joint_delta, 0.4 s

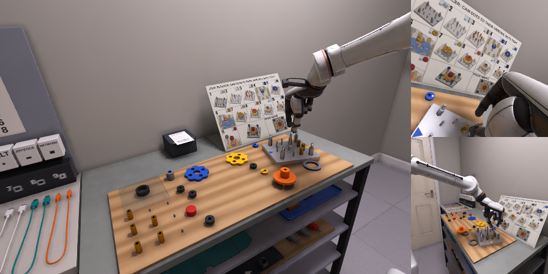R joints 34 6 103 -15 35 1, 587 -344 916, 6 -2 -100, 76 -64 6, 11, tips 21 44 177, 22 89 178, 10 63 95, -14 60 85, -31 58 77. Torso joints 332. Base. Camera 187 414 1257, 71 -56 -42, -65 -76 -8

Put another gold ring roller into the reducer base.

R413433504393594602501t500499500i500501500m500497508r500500506l501498506 B500500500
